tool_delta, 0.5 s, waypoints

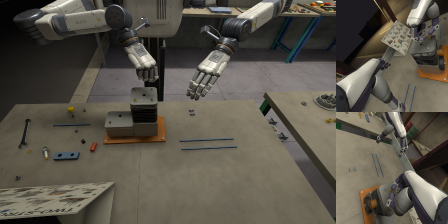R -63 365 516, 0 100 0, 74 0 -67, 2, tips 17 34 106, 18 58 108, 7 44 71, -10 40 63, -21 39 57. L 133 353 460, -11 98 -13, 64 17 75, 96, tips 15 19 119, 21 -112 121, 4 -112 122, -12 -113 118, -28 -111 98. Base. Camera 626, 3 72 69, 100 -5 0

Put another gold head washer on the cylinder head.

R503518531499500500498t500501499i500498499m500500500r500500500l500500500 L500500500500500500500t500500500r500500500l500500500 B500500500
